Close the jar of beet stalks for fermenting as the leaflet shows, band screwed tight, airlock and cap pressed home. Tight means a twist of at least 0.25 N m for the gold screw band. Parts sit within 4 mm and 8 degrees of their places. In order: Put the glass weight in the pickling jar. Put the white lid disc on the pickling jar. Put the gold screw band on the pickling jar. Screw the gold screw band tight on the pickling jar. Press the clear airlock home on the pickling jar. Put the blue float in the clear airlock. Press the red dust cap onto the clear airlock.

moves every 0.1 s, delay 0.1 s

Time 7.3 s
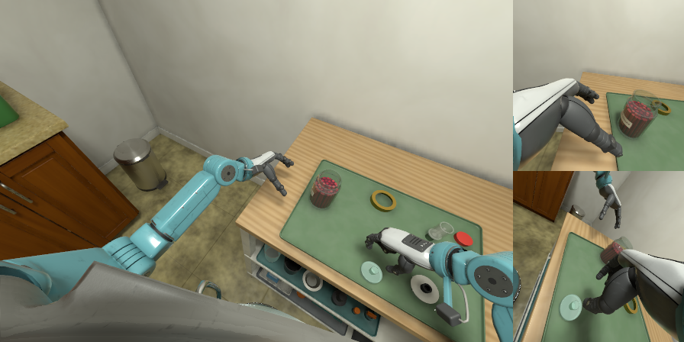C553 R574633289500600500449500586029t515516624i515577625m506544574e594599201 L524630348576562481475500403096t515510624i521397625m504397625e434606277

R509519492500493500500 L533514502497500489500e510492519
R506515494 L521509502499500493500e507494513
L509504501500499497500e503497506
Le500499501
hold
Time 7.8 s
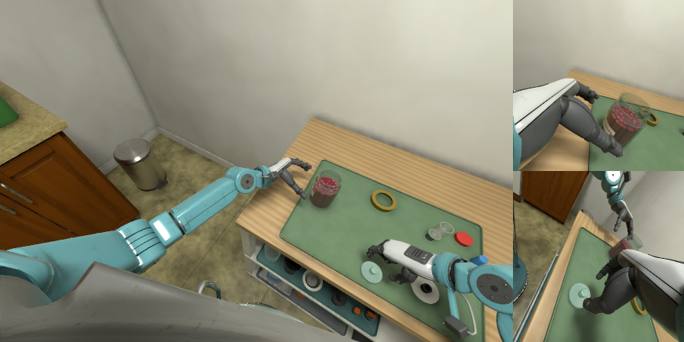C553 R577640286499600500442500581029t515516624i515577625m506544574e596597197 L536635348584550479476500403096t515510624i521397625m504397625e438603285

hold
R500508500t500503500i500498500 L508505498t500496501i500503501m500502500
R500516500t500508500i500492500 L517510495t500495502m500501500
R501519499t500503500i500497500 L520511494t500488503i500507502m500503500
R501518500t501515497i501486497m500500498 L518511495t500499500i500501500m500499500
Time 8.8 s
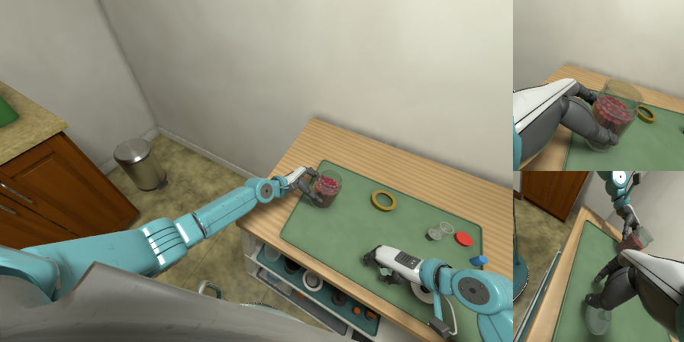C553 R577650286500600500442500581015t515525624i515568626m506543574e593598197 L550642345584550479476500403073t516495626i521408628m504405625e450602285

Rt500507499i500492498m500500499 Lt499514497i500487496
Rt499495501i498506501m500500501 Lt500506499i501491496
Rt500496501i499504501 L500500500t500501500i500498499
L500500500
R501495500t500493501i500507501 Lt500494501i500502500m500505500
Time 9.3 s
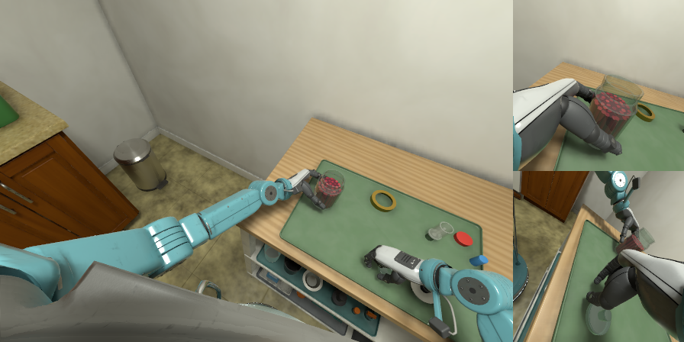C553 R577650286500600500442500581011t515528624i515565625m506544574e593598197 L552644344584550479476500403092t515507624i521401626m504400625e453602286

R502485500t500489500i500511500 Lt500494500
R510478500t500490500i500510500 Li501493498m500505500
R522475501e515491502 Lt500497500m500505500
R530481501e516490503 Lt500499500i500494498m500500499
R528492501e512492503 Lt500489501i500505501m500503500
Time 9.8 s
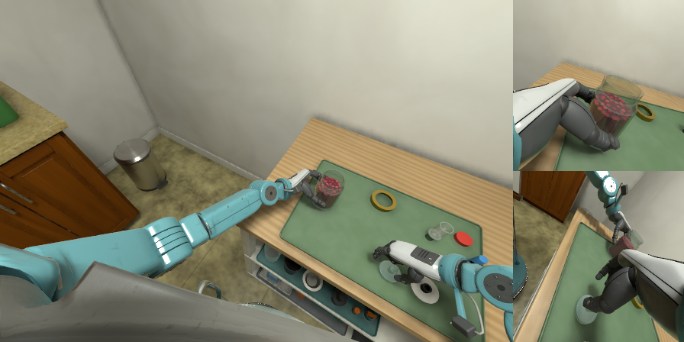C553 R583641286500600500442500581028t515517624i515577626m506544574e597595197 L552644344584550479476500403083t515501624i521398626m504407625e452602286

R519499501e507495503 Lt501475500i499515503m500507500
R509500501e503498502 Lt502462496i499523502m500513499
Lt502462495i499522502m500513499
Lt502462494i500520501
Lt502463494i500518501
Li500517501m500510499
Lt502465495i500516501
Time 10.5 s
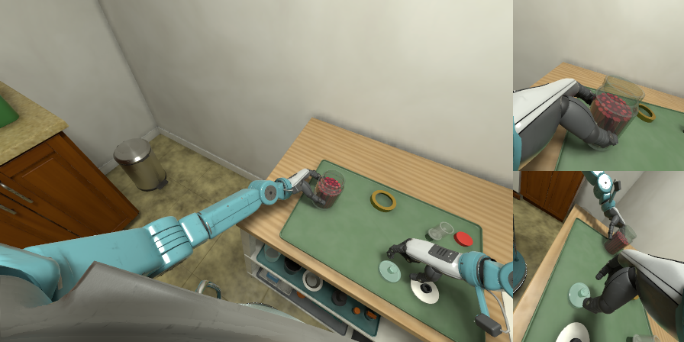C553 R590640286500600500442500581029t515516624i515577626m506544574e601593198 L551644345584550479476500403071t515495625i520407628m504411625e452601286

R500501499 Lt502467496i500515501m500509499
Lt501469497i500513501m500508499
Lt501471497i501512501
Lt501472497i501511501m500507499
Lt501473498
Li500510501
R499501499t500504500i500496500 Lt501474498
R499507500t500506500i500494500 Lt501473498i500509501
R500514500i500494500
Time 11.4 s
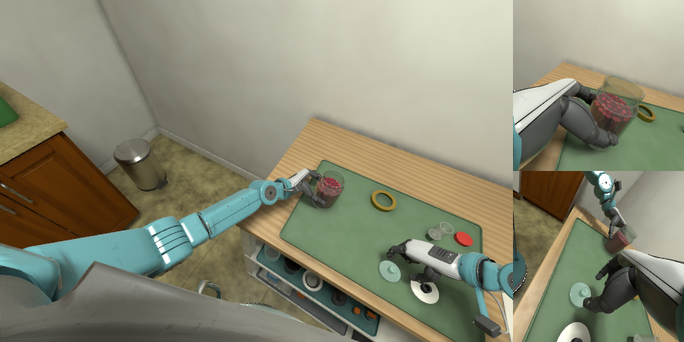C553 R590641286500600500442500581026t515518624i515575626m506544574e601593197 L551644345584550479476500403072t515496625i521407628m504411625e452601286

R500518500t500505500i500494500
R500517500t500504500i500495500
R500514500t500504500
R500510500i500496499
R500506500t501509498i501490497m500500498
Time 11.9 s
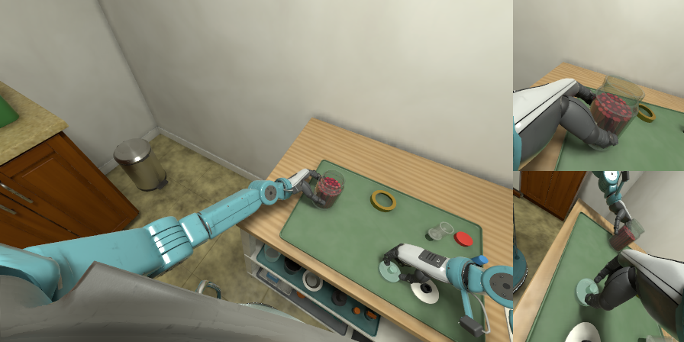C553 R590649286499600500442500581015t515525624i516567626m506544574e598595198 L551644344584550479476500403072t515496625i521407628m504411625e452601286

Rt500501500i499500500m501500500
Ri499503501m500500501
Rt499497501m500500501
hold
Rt500505500i501494500
Rt500506500
